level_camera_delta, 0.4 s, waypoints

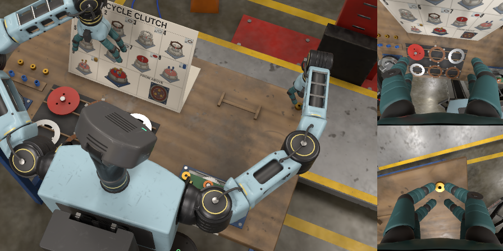R 390 1411 794, 0 100 0, 82 0 -57, 15, tips 19 -16 131, 19 15 131, -19 16 131, -19 -16 131. L -239 1158 816, 0 100 0, 96 0 -29, 112, tips 19 66 131, 19 -66 131, -19 -66 131, -19 66 131. Base. Camera 1466, 1 90 44, 100 -1 0

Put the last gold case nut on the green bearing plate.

R499534500499499499499t500499500i500500500m500499499r500501499 L500500500
